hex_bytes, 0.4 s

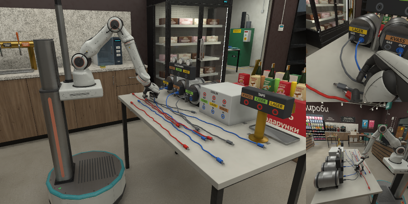R -44 528 1716, -27 87 41, 83 0 56, 9, tips 24 45 155, 25 89 157, 8 61 105, -14 58 93, -30 56 85. Base. Camera 1362, 0 32 95, 100 1 0

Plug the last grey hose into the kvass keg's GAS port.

7F773E8EF6E67EC9F7F988027E97FD7FB7FD8038028097FA8007F38098057FE80A800800800
